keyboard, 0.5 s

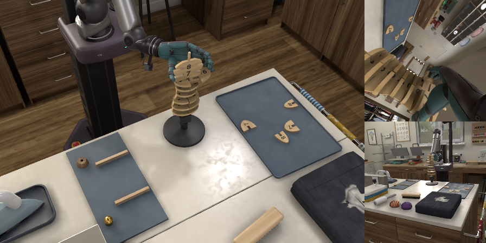R 41 798 888, 38 2 -93, 93 -1 38, 96, tips 14 -15 121, 21 115 119, 4 105 124, -12 108 121, -29 106 101. Base. Camera 1950, 1 75 66, 100 -1 0

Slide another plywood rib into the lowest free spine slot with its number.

> a3 w1 x1 thumb 0 4 2 index 1 -4 2 middle 0 -4 2 ring -1 -3 2 little 1 -3 1
